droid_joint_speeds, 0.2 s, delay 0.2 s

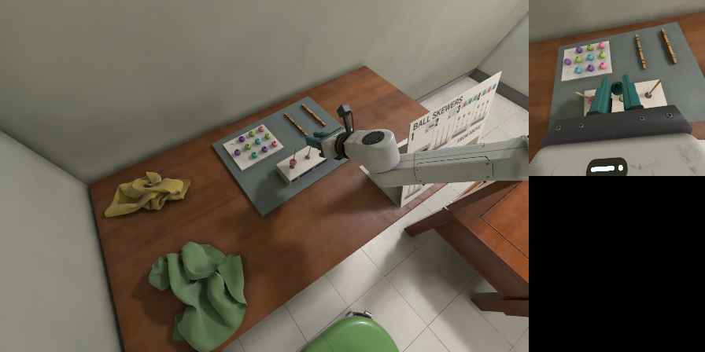R joints 86 78 -139 109 -24 -29 -77, 798 -190 150, 79 6 -61, 7 -100 0, 23. Torso joints 563. Base. Head -30 60. Camera 500 161 667, 43 -25 -87, -50 -87 0

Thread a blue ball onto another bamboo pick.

[0.04, -0.28, 0.00, -0.30, -0.20, 0.13, 0.00, 0.78, 0.000, 0.000, 0.000, 0.00, 0.00, 0.00]
